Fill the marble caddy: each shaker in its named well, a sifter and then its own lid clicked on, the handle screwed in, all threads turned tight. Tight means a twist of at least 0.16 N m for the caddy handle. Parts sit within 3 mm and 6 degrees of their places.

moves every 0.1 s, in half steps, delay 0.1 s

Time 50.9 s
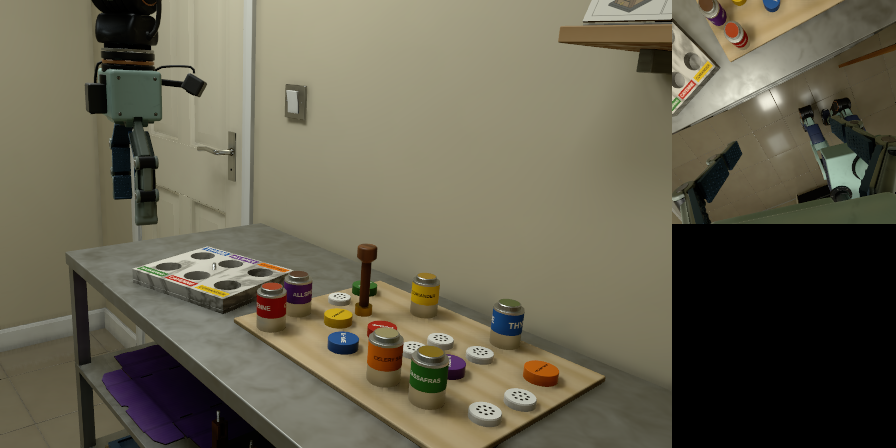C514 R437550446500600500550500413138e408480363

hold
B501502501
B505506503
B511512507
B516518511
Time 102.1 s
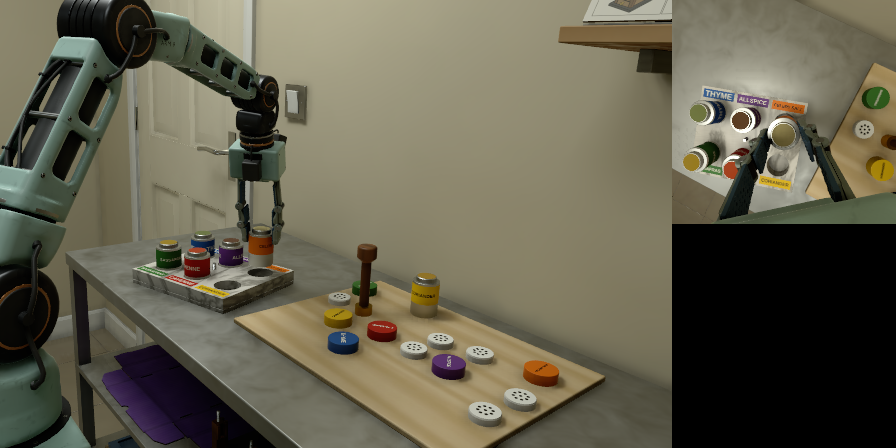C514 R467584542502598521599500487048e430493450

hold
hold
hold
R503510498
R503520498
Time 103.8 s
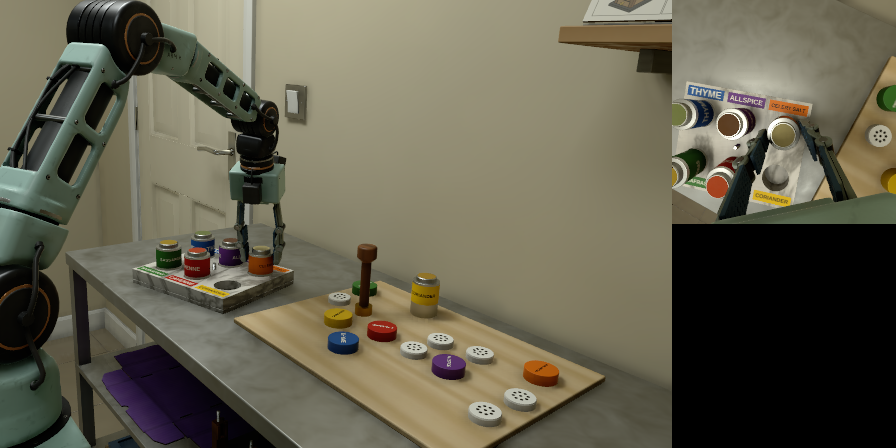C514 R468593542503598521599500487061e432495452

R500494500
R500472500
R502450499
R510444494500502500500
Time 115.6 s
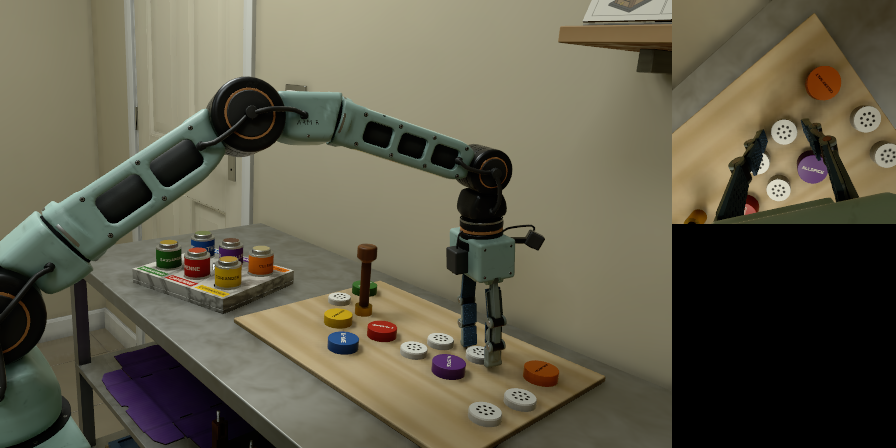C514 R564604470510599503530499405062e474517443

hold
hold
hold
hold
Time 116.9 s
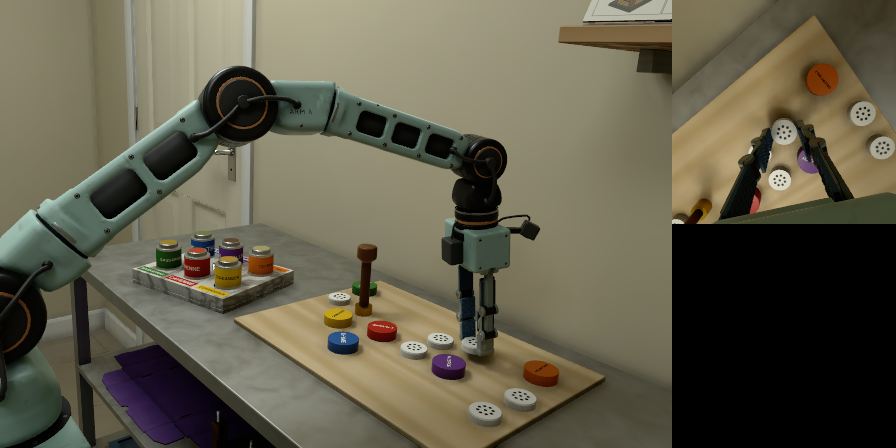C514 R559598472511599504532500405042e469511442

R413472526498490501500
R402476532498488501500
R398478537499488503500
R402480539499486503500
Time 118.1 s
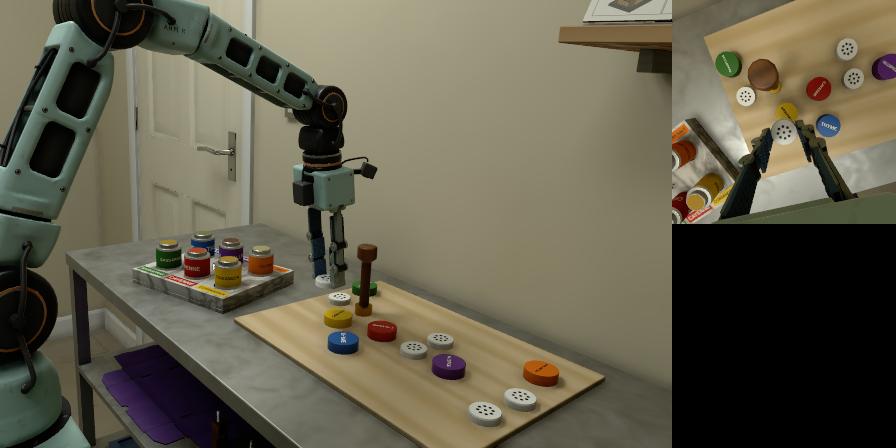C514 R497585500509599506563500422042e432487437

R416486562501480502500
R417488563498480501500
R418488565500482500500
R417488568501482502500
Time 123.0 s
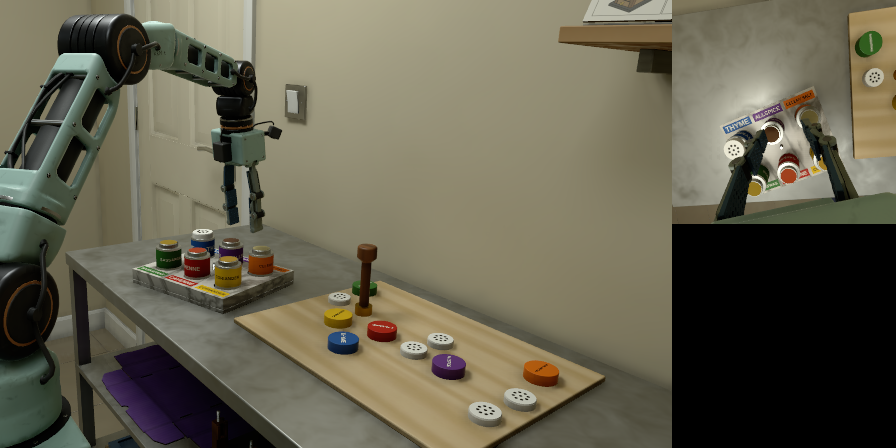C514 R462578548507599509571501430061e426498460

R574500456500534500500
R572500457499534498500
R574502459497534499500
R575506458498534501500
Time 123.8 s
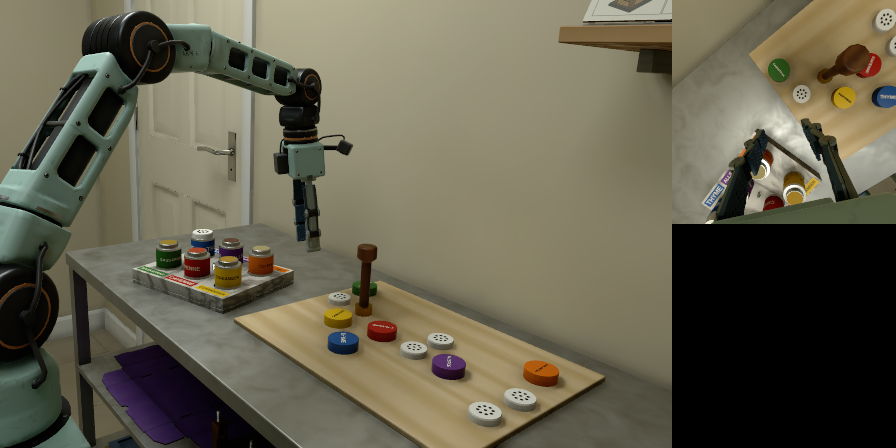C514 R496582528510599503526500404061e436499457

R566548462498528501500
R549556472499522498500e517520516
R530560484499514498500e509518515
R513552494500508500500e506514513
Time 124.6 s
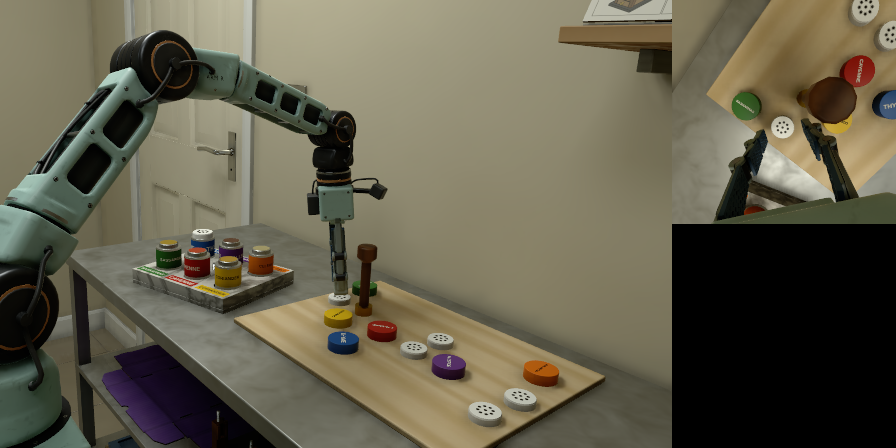C514 R508597522510600501508500400061e441504461

R501504502
R502518503501500497500
R500532504
R499530503
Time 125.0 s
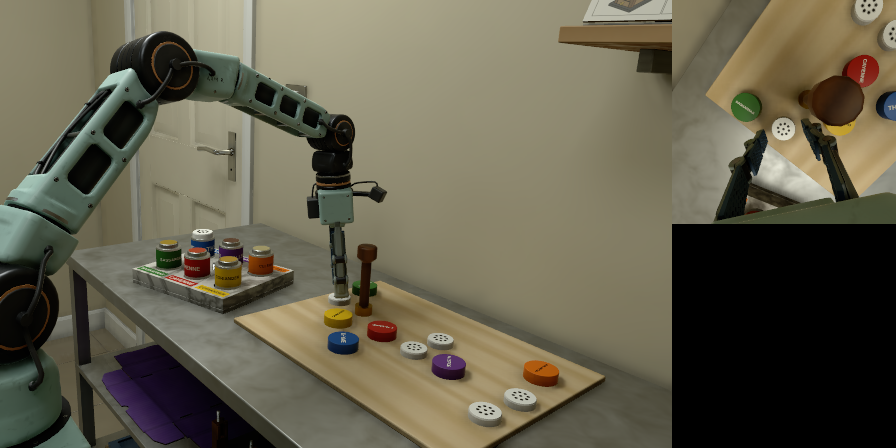C514 R508601522511599501508500400061e441505462

R501520502
hold
R500502500
R500500500500500500467
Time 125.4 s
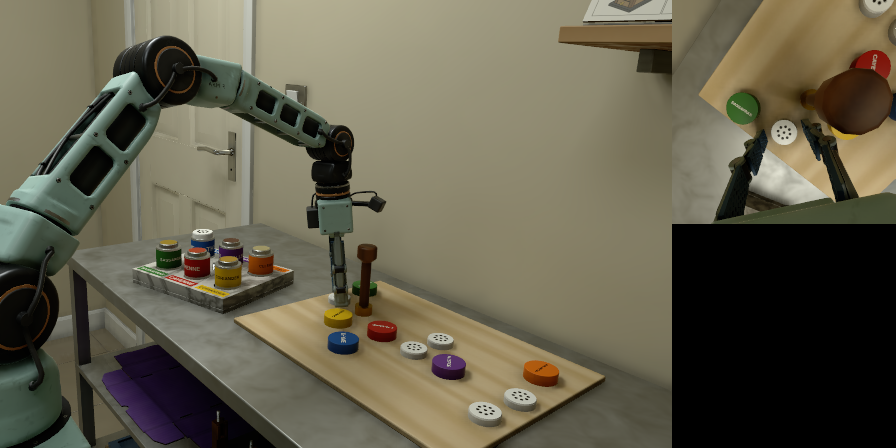C514 R508604522511599501508500400061e441506462

hold
hold
hold
hold
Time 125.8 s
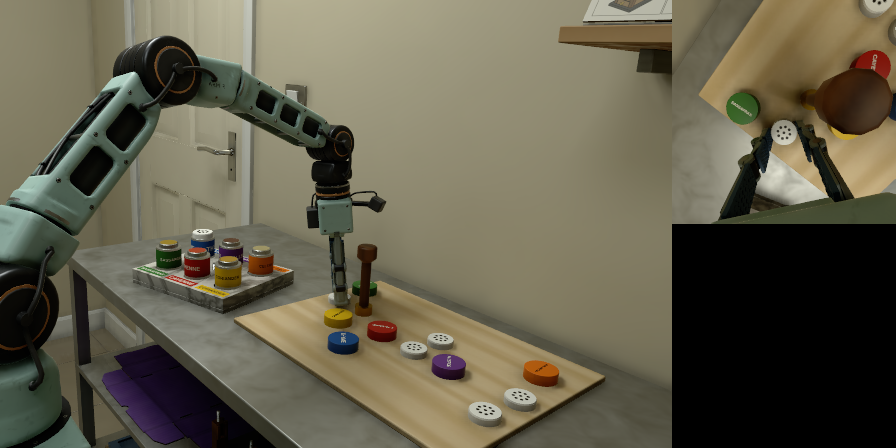C514 R508604522511599501508500400042e441506462

hold
hold
hold
R497472499500498500500
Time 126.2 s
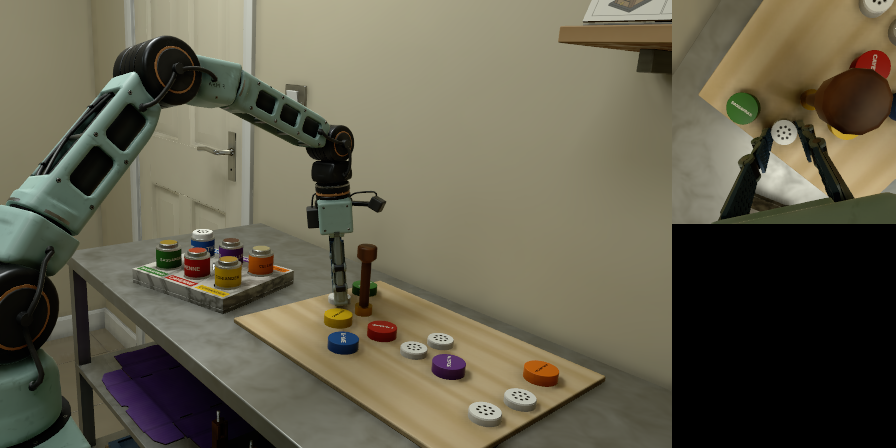C514 R508604522511599501508500400042e441506462

R491442501500492500500
R477422505500484500500
R460422511500478500500
R437428516500470500500
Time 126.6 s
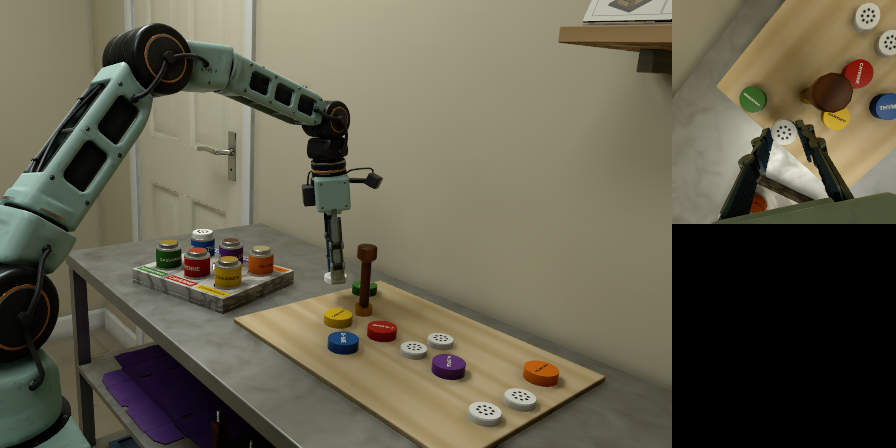C514 R503589524511599503519500402042e438500458

R420442519498466501500
R413460523498464501500
R413474523498464501500
R415484522498464501500
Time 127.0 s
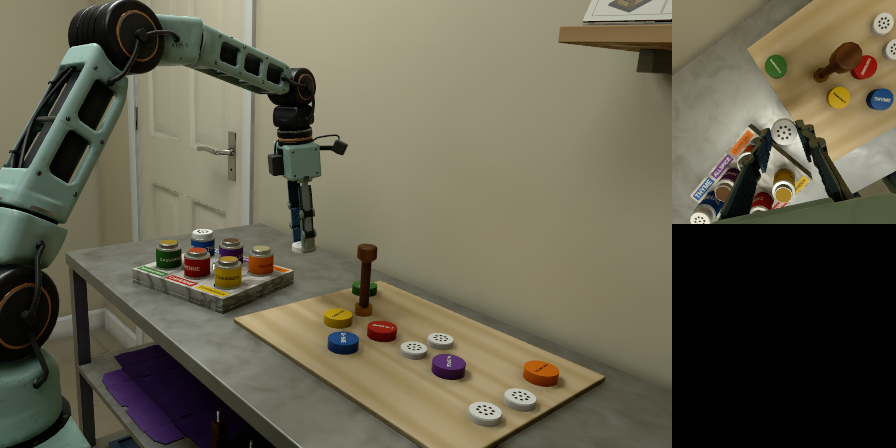C514 R485579528510599505545500411042e430494452

R418488520498464501500
R418492520501464502500
R417496521501464502500
R417498521498464501500
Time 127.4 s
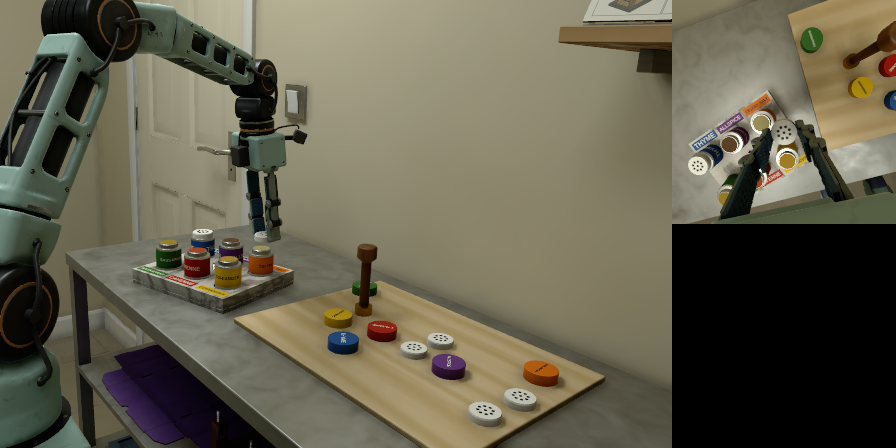C514 R466577533508599508568500427042e424491449

R417500521498464501500
R413502523499462503500
R409502524501462502500
R405502526501464502500
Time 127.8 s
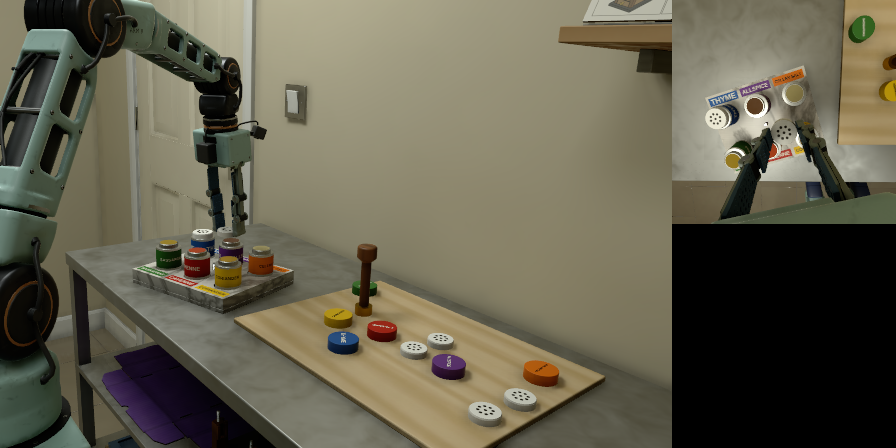C514 R447577538505599509586500449042e420490448

R401502526500466500500
R401506526500470500500
R403510525501472502500
R431518517501480502500
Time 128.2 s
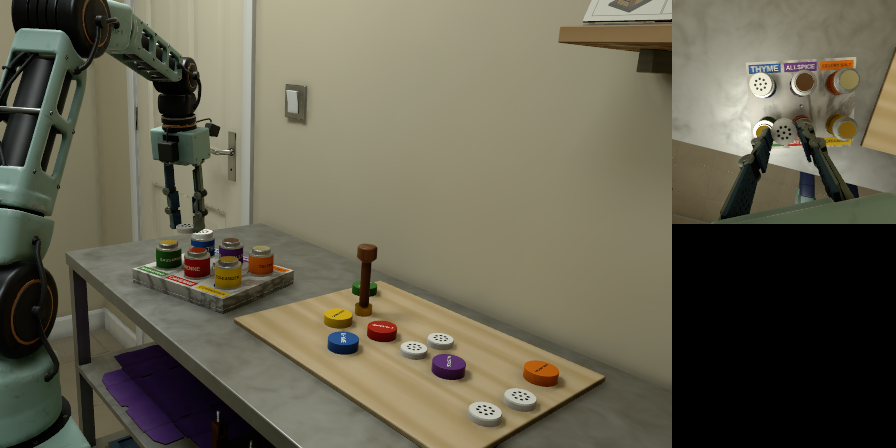C514 R425579543503599510596500470042e415490450

R460524511500490500500
R482518504
hold
R500500500
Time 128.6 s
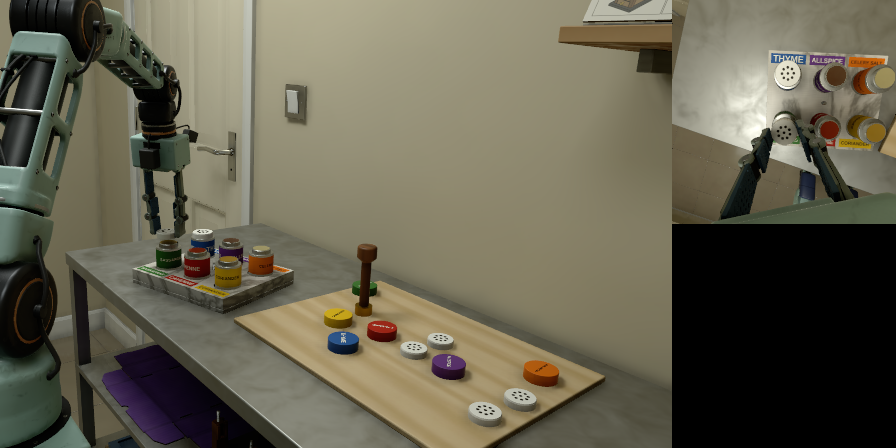C514 R420582545503599510597500475042e414491452

hold
R501502502
R503512501501500502500
R504522500504500502500
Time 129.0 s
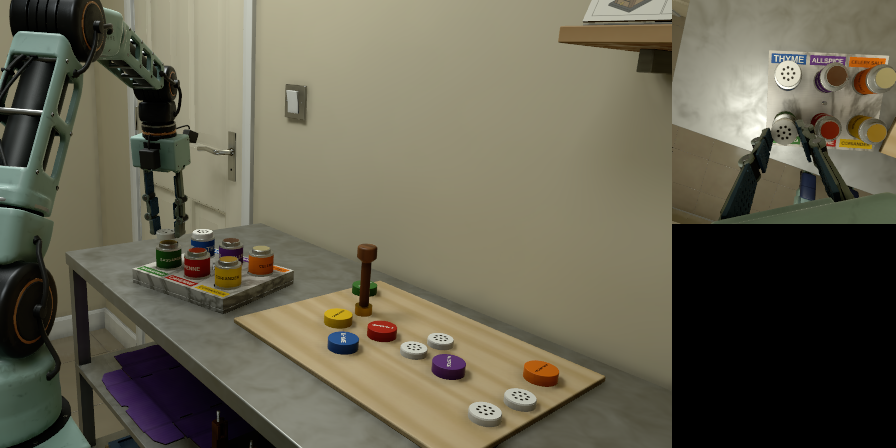C514 R420583545502599510597501475042e414491452

R503524501
R501520502
R500522500
R501522497
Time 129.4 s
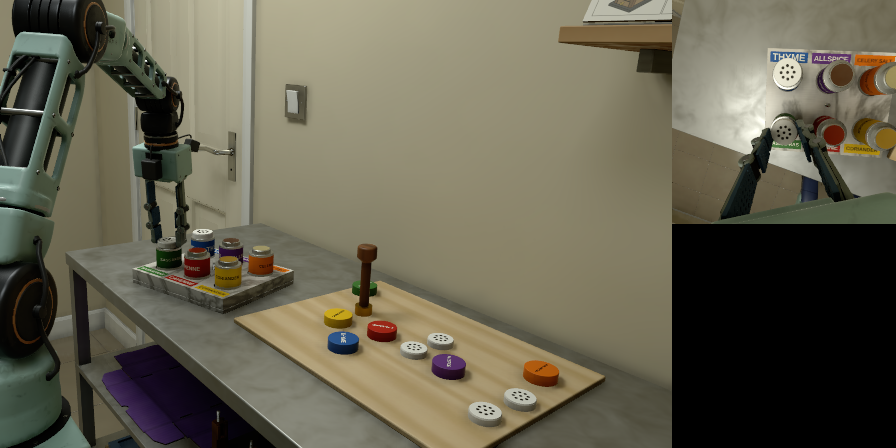C514 R420587545502599512597502475042e414492453

R501528497
R501536497498500501500
hold
hold
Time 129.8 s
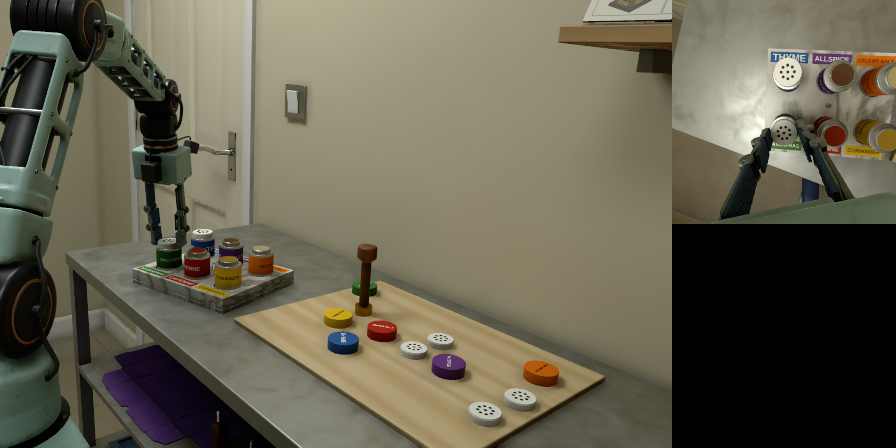C514 R420588545502599514597502475042e415491452

hold
R501516497
R501504497496500500519
R501502497
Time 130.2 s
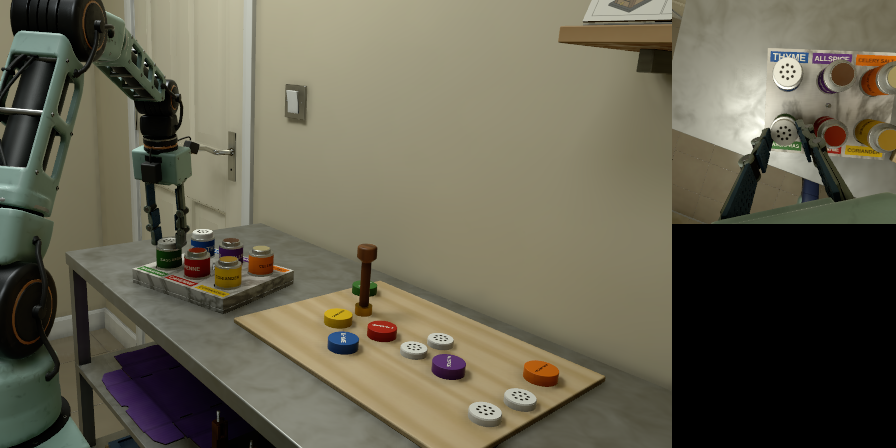C514 R420588545502599513597502475043e414491452

hold
R500498500
hold
hold
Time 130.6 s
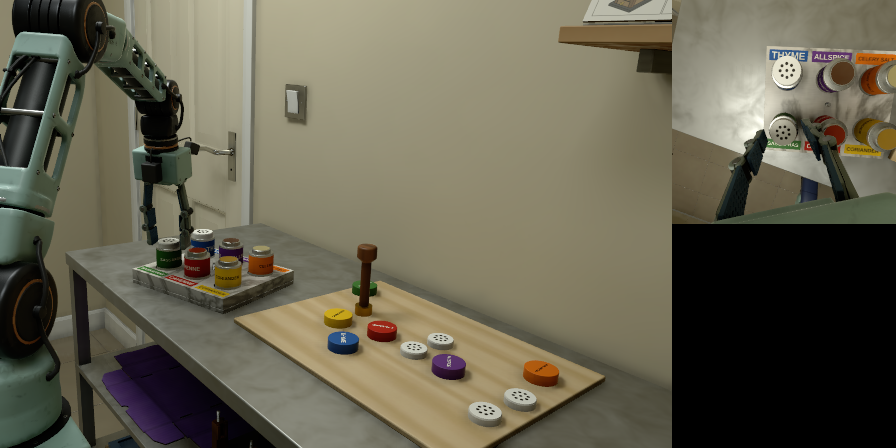C514 R420588544502599512597501475061e415491452

R500496500
R504480495
R513466487500502500500
R536468466500504500500
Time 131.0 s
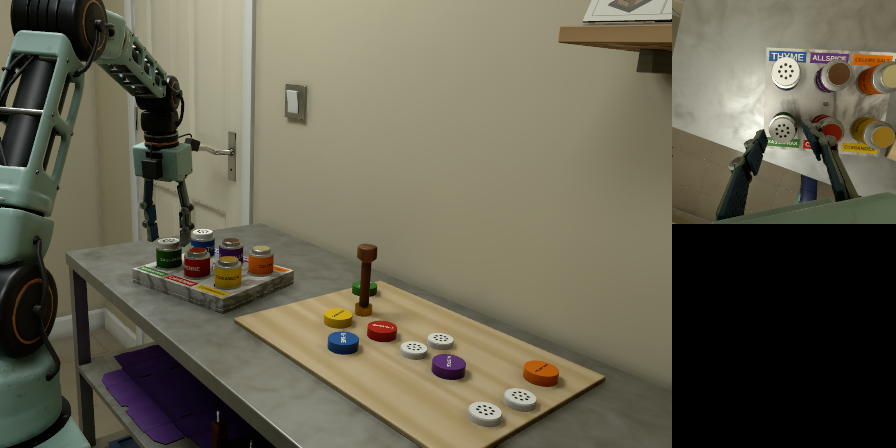C514 R422584543502599512597501474061e415490450

R555482445500506500500
R572492430500508500500
R577496427498510501500
R581498426498510501500
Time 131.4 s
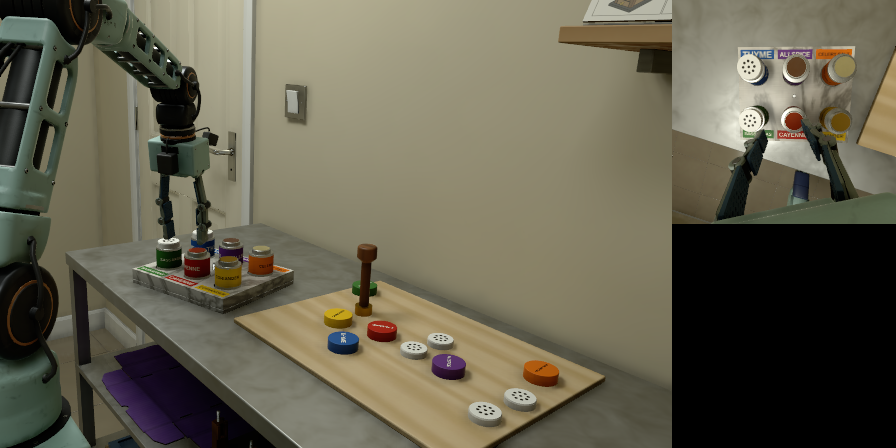C514 R436581529502599512595502469061e417485439

R586500426498512501500
R584500427497512499500
R584502427499514498500
R583504430499514498500
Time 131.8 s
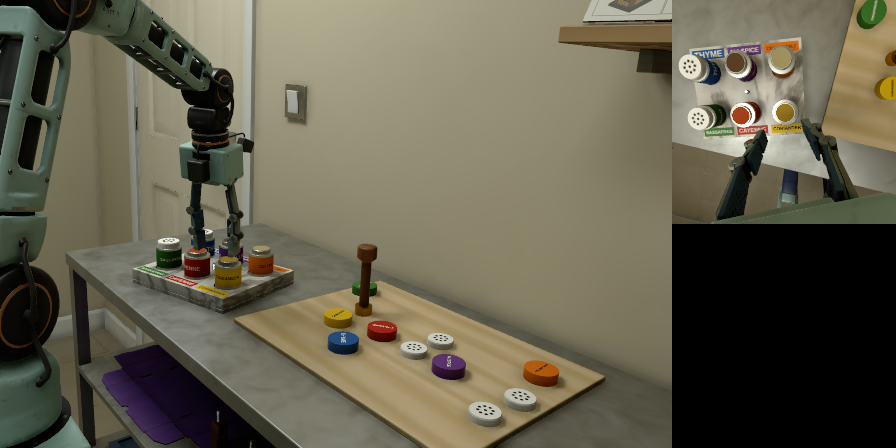C514 R455581513503599512592502460061e419482429

R588504429497516499500
R587504432497516499500
R587504432497516499500
R590506433499516498500
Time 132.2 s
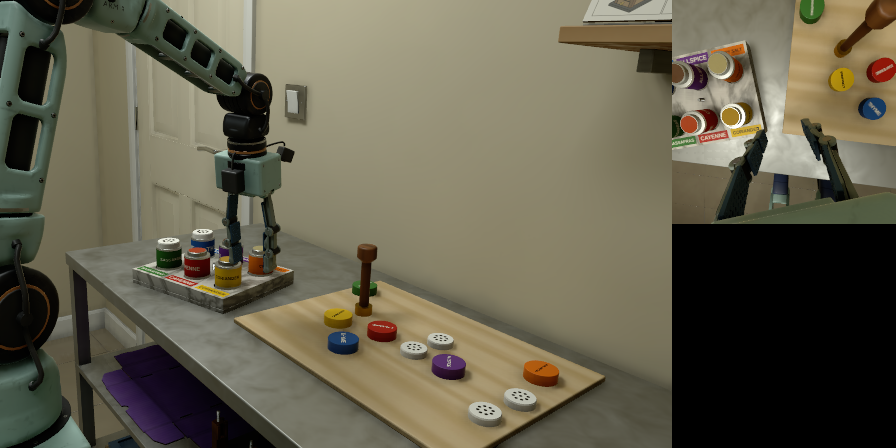C514 R474582498504599511586502450061e421481425

R591508434499516498500
R591506434497516499500
R589506435497516499500
R590508437499516498500
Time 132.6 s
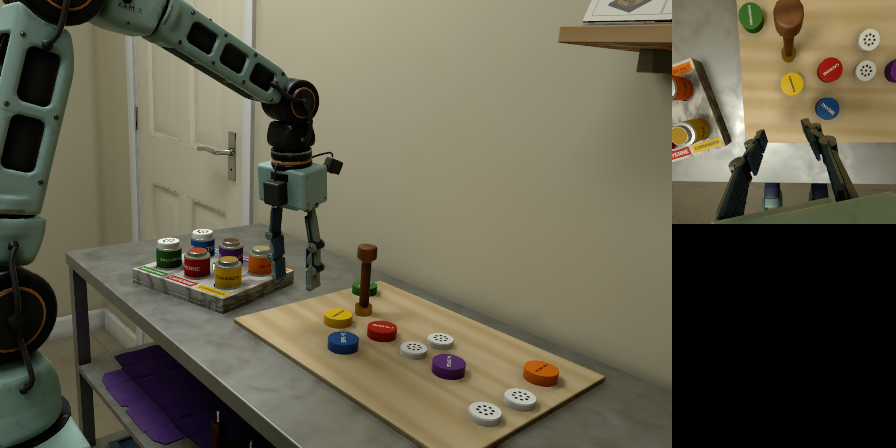C514 R494584483505599509580501440061e426482425

R590508437499516498500
R590506440499516498500e535512518
R594508439499516498500
R594508442499516498500
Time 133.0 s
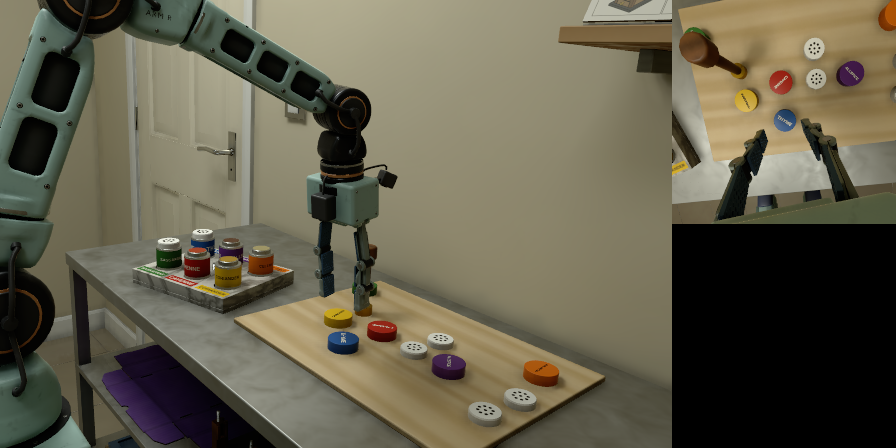C514 R514585470506599508572501430061e435485428

R592510440499516498500
R594510442499516498500
R595510444499514498500
R595510444499512498500
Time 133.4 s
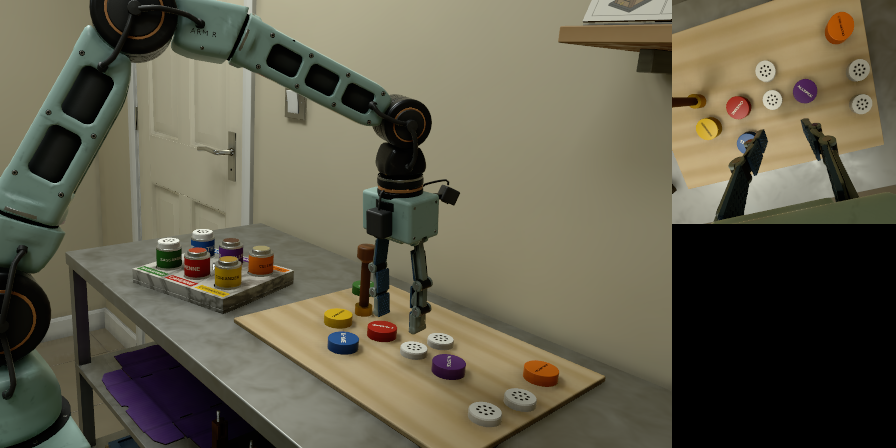C514 R535587457507600507563501422061e448491431

R597512444501512497500
R595514448501512497500
R596516450499512498500
R594520451499510498500
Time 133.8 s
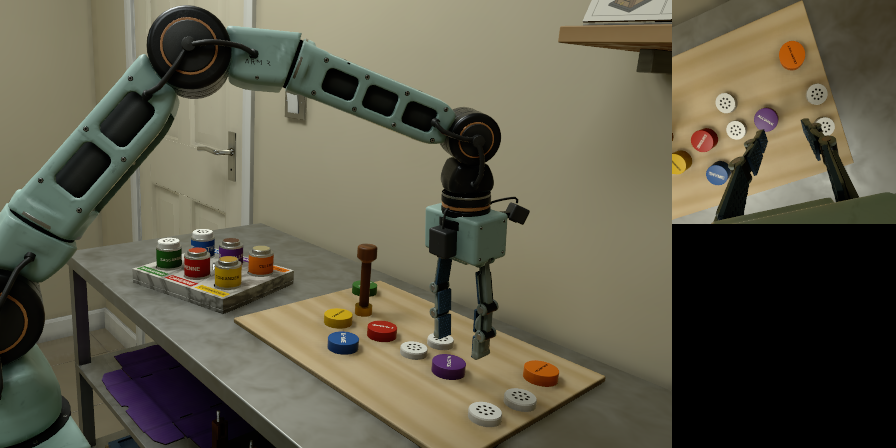C514 R556590445508600506556500417061e465502431

R590524456501508497500
R565530469501506497500
R535532485
R514520496
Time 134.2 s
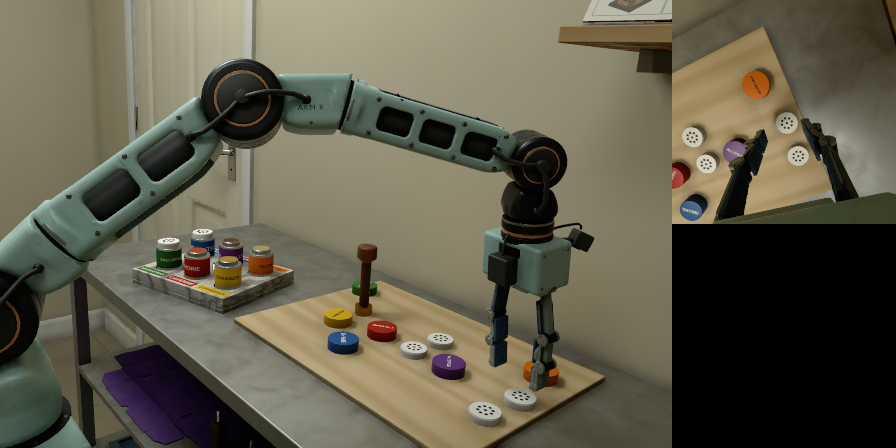C514 R570597438508600506552501415061e478514429

hold
hold
hold
R500518500
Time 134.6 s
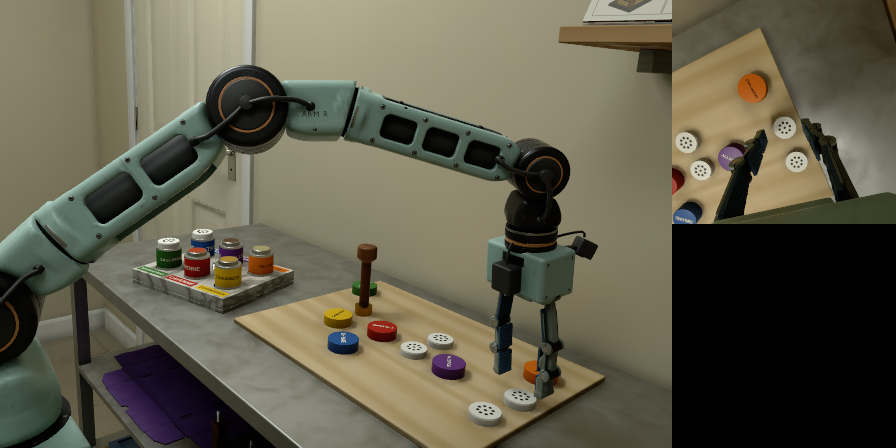C514 R571597438509599506552500415061e478514429

R502534499500502500500
R500532500
R500518500
R500508500
